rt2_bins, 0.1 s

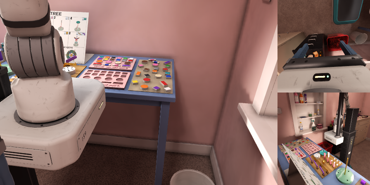R 220 -409 1036, 0 0 -100, 0 100 0, 110. Base. Camera 360 -463 1229, -10 88 -47, 99 13 2

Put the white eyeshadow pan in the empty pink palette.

0 128 128 128 128 128 128 0 129 128 134
